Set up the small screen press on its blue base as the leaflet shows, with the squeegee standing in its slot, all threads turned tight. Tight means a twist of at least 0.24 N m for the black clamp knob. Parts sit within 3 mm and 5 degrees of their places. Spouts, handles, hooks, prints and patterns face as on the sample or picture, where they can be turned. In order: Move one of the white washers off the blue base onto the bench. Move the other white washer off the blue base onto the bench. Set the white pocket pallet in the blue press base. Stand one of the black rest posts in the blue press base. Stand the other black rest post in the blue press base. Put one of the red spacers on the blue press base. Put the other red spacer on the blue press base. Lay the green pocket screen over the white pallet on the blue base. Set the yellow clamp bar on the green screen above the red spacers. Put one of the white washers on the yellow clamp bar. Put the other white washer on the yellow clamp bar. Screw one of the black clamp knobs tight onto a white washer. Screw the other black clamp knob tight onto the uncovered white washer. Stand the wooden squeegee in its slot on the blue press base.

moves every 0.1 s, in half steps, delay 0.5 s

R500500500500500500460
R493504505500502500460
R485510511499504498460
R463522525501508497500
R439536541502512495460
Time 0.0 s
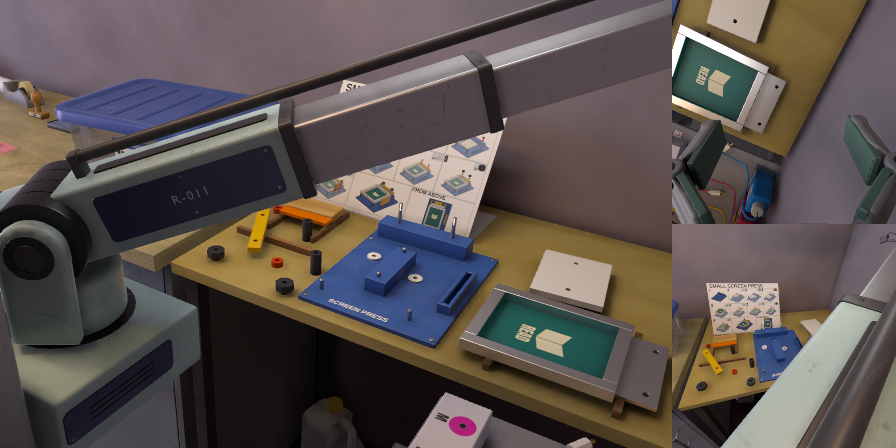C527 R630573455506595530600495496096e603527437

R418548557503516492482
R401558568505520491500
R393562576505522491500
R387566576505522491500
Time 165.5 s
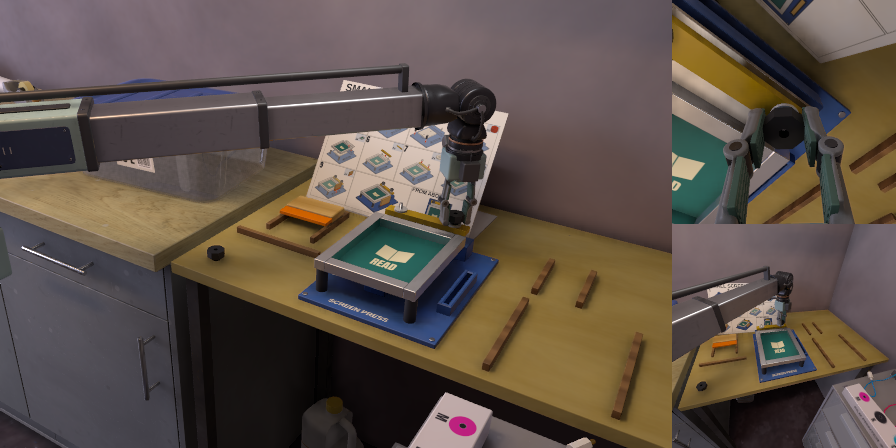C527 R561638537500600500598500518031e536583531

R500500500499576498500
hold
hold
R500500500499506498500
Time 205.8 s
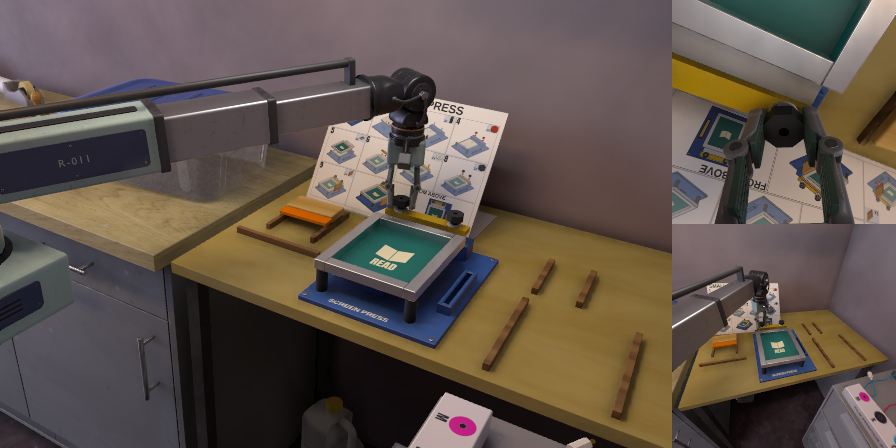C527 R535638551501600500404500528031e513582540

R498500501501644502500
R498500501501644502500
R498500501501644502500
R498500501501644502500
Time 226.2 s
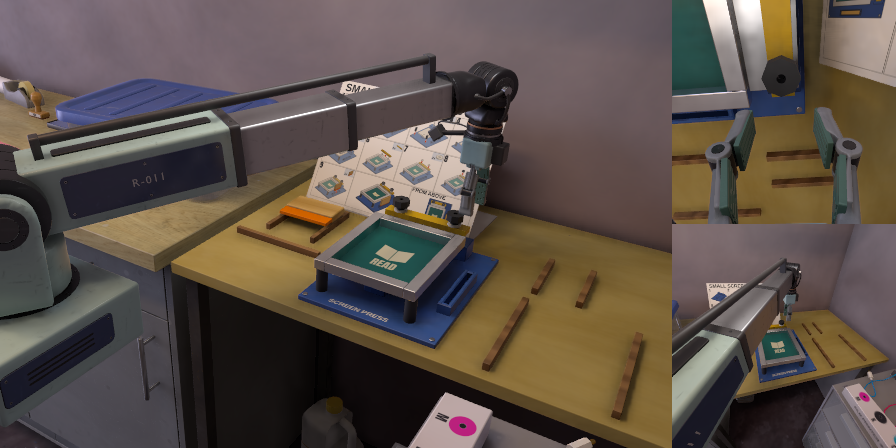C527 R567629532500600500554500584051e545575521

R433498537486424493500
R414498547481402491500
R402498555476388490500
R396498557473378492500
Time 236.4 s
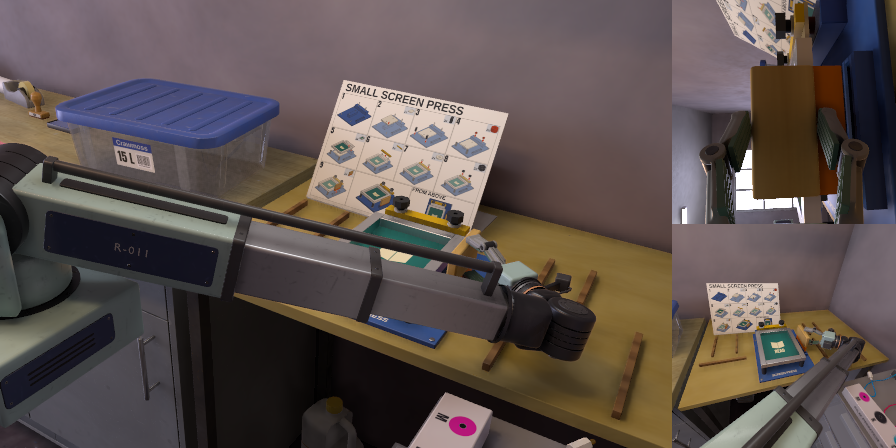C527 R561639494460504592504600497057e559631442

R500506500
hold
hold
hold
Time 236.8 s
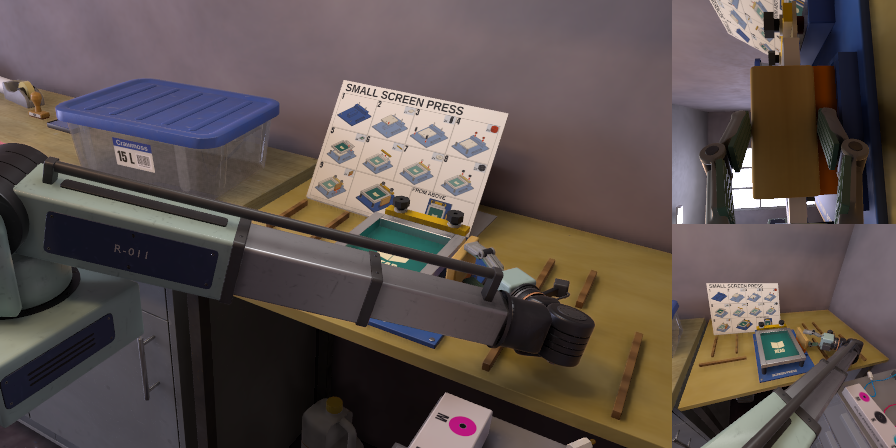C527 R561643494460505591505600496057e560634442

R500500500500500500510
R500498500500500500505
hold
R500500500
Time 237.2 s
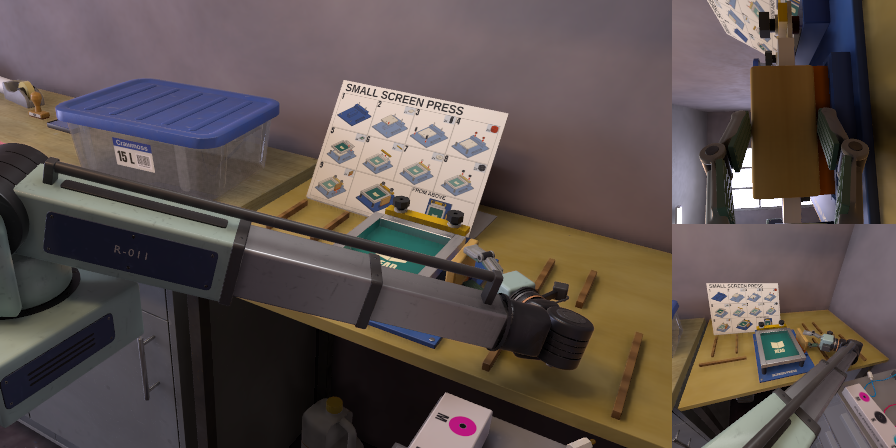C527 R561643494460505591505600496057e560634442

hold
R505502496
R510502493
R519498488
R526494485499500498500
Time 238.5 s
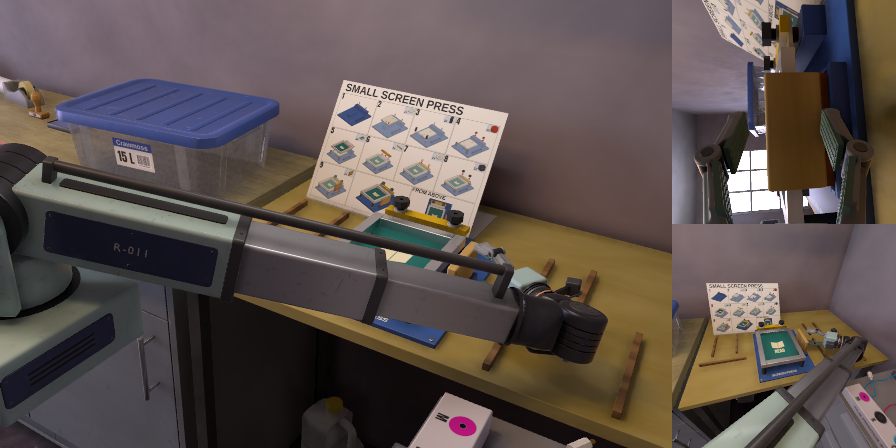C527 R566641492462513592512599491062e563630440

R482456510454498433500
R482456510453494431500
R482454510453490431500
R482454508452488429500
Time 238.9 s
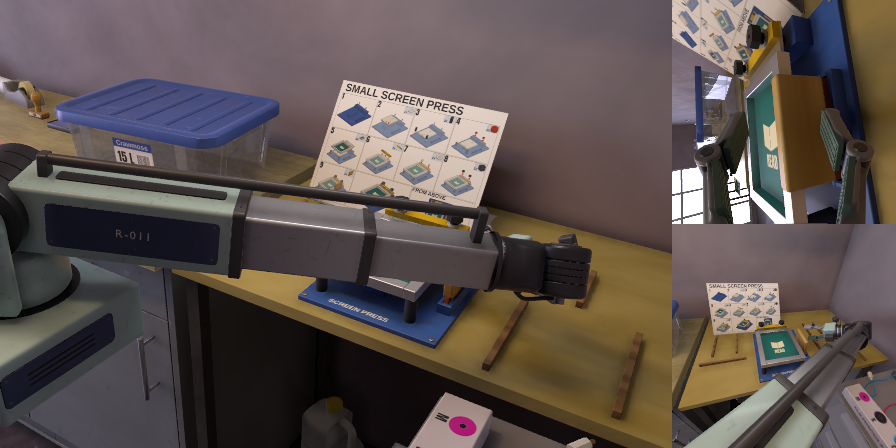C527 R563634493478547585544583465062e551605444

R482454508454486433500
R483458507456486438500
R487466505466488451500
R492476506474490465500
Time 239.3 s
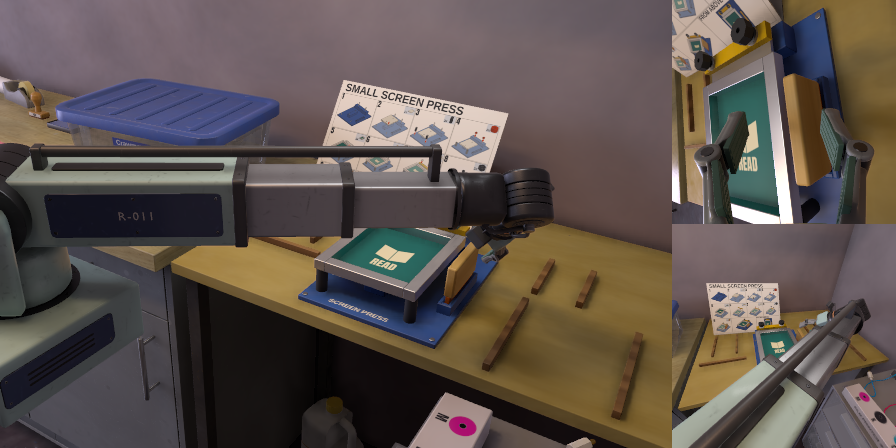C527 R560627495499572570570550449062e536587453

R496486502485494480500
hold
R500498500
hold
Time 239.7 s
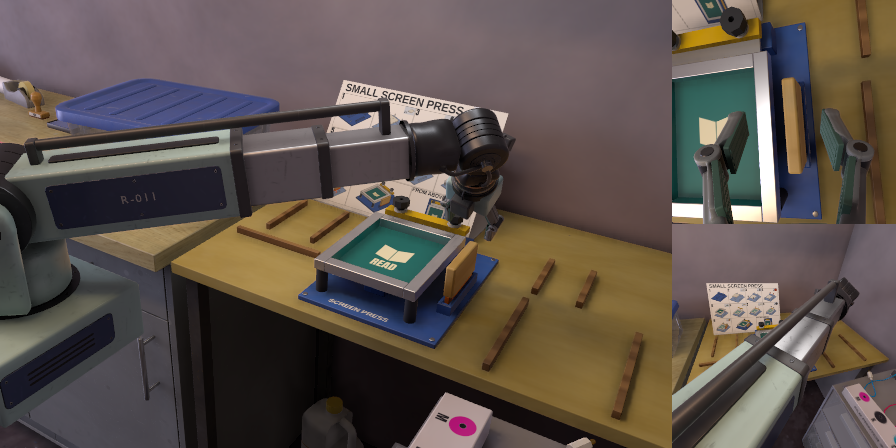C527 R558620496521583552585511448062e521576463

hold
hold
hold
hold
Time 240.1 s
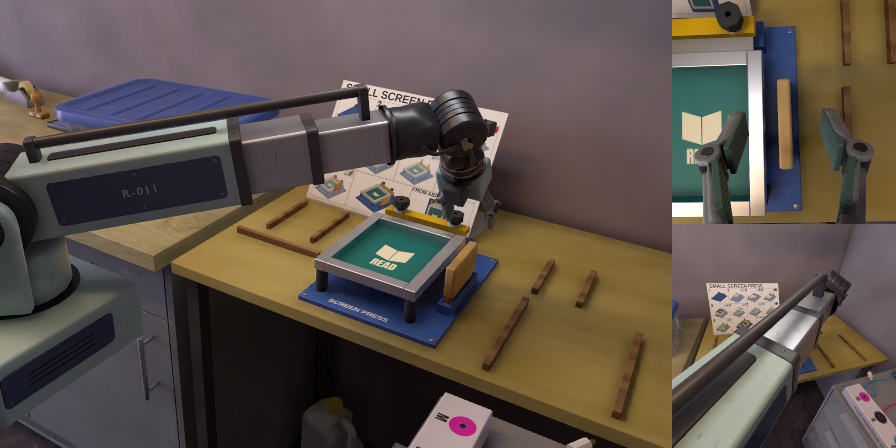C527 R557618496527584547586500450062e517574465

hold
hold
hold
hold
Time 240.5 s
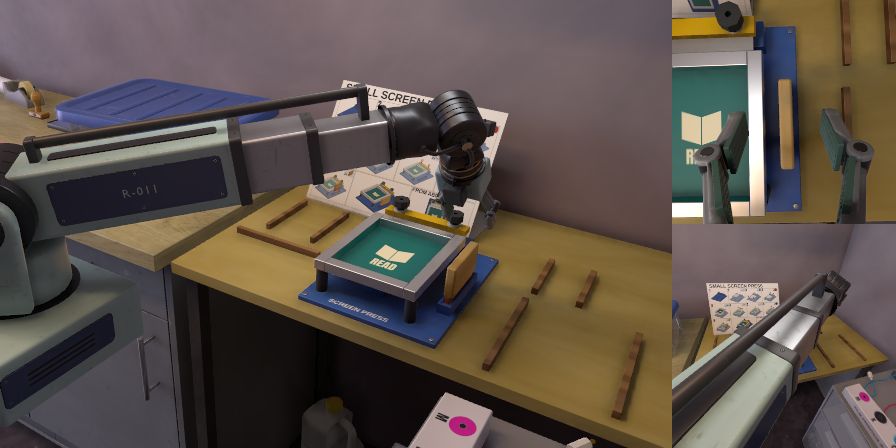C527 R557618496527584547586500450062e517574465

hold
hold
hold
hold
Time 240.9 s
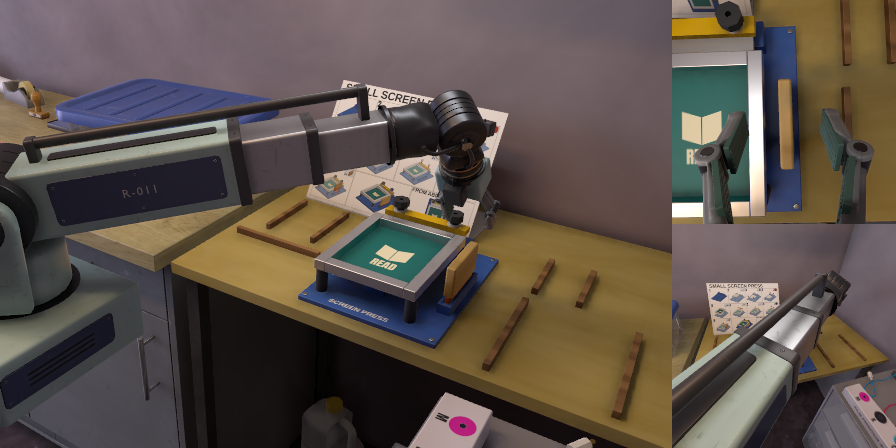C527 R557618496527584547586500450062e517574465

hold
hold
hold
hold
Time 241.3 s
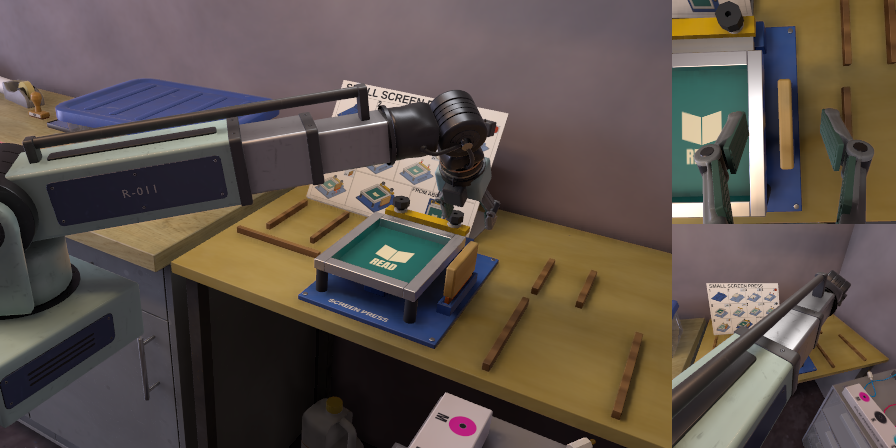C527 R557618496527584547586500450062e517574465

hold
hold
hold
hold
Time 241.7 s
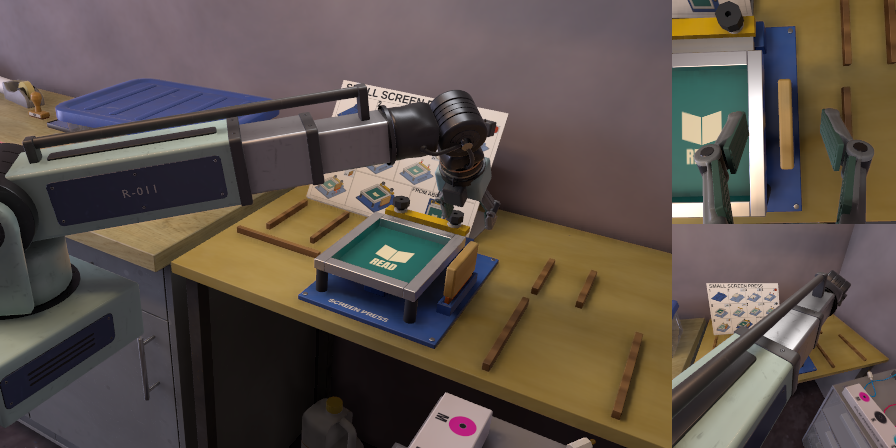C527 R557618496527584547586500450062e517574465

done
